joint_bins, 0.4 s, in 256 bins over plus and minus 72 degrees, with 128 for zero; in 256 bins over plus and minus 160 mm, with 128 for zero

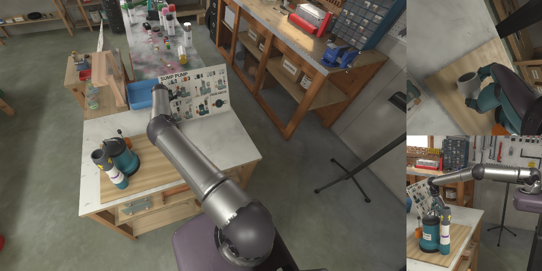R joints -19 88 -50 33 -127 -84 -29, 707 71 961, 37 23 -90, -86 -28 -43, 37, tips 15 21 124, 23 73 125, 7 72 125, -10 41 57, -22 42 51. Torso joints 887. Base. Camera 16 127 1765, 56 -22 -80, -36 -93 0

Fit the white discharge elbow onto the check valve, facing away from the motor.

119 114 126 139 132 115 160 59 128 128 127 128 127 128 128 128 128 128 129 128 128 128 128 128 128 128 128
